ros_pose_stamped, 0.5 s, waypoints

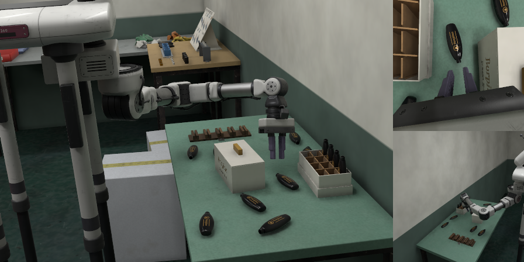R 716 27 70, -8 -34 -94, -95 -24 17, 22. Base. Camera 305 -1492 708, 9 94 -33, 99 -12 -6
pose: {position: {x: 0.7156, y: 0.0267, z: 0.0697}, orientation: {x: 0.786, y: -0.593, z: 0.071, w: 0.164}}
gripper: {position: 0.0220}
base: {forward: 0.0000, left: 0.0000, turn_left: 0.000}

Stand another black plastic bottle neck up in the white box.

pose: {position: {x: 0.7095, y: 0.0102, z: 0.0224}, orientation: {x: 0.788, y: -0.590, z: 0.072, w: 0.162}}
base: {forward: -0.0001, left: -0.0001, turn_left: 0.000}
